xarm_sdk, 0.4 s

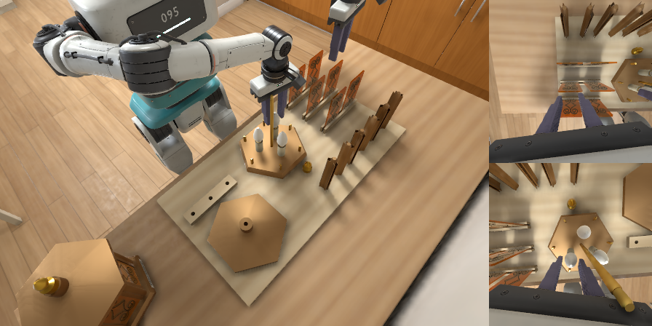R 369 134 126, 0 0 -100, -18 -98 0, 40. L 373 405 211, 0 0 -100, 18 -98 0, 40. Base. Camera 763 -265 781, -43 29 -85, 66 75 -8
right.set_servo_cartesian([368.7, 133.6, 125.5, 179.7, 0.1, -10.5])
right.set_gripper_position(264)
left.set_servo_cartesian([373.4, 404.9, 211.3, -180.0, 0.2, 10.3])
left.set_gripper_position(267)
base.move(0.0, 0.0, 0.0)

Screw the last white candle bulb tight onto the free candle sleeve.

right.set_servo_cartesian([368.4, 133.5, 125.0, 179.7, 0.1, -4.8])
right.set_gripper_position(184)
left.set_servo_cartesian([373.4, 405.1, 211.1, -180.0, 0.2, 10.3])
base.move(-0.2, 0.1, 0.0)
